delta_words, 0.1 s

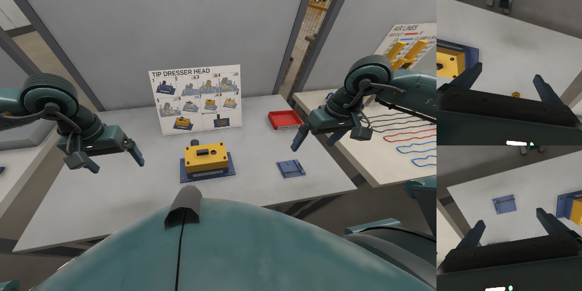R 290 340 289, -1 100 1, -99 0 -17, 110. L -278 343 218, 0 100 -1, -98 0 -18, 110. Base. Head -10 50. Camera 1399, 0 77 64, 100 0 0

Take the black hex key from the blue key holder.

R left 1 near 1 tipaway 0 L left 1 near 1 tipaway 0 B505491495 E500500
